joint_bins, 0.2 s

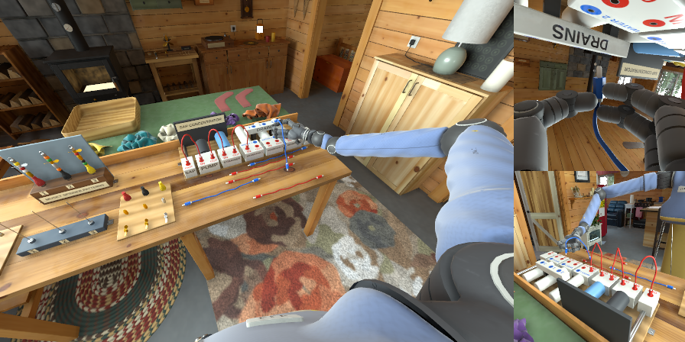R joints 73 59 -109 83 28 12 -13, 988 -371 177, 80 60 -8, -60 79 -13, 2, tips 0 -14 160, 15 13 162, -15 8 158. Torso joints 756. Base. Head -16 46. Camera 119 -16 761, 67 -19 -71, -28 -96 0

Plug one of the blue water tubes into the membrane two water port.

134 122 128 115 101 139 145 0 128 129 127 128 127 127 128 127 127 128 128 128 128 128 128
